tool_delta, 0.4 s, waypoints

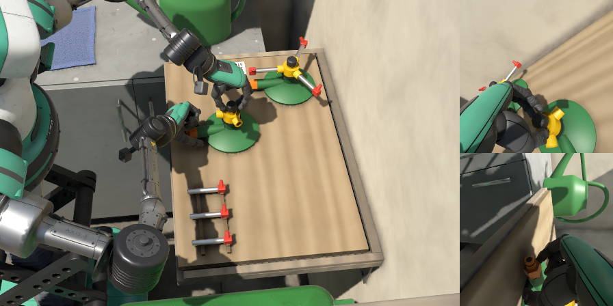R -71 1152 924, 65 75 14, -20 -1 98, 25, tips 15 19 124, 15 75 125, 6 44 74, -10 40 66, -21 39 60. L 11 1071 948, -1 100 1, -97 0 -24, 26, tips 16 -29 124, 24 -71 125, 6 -69 125, -10 -40 66, -21 -39 59. Base. Camera 1191, 1 80 60, 100 -1 0

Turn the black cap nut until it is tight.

R500500500500500500501t500500500i500500500m500500500r500500500l501500500 L499498499500500596496t499498500i500506500m500504500r500500500l500501500 B500500500
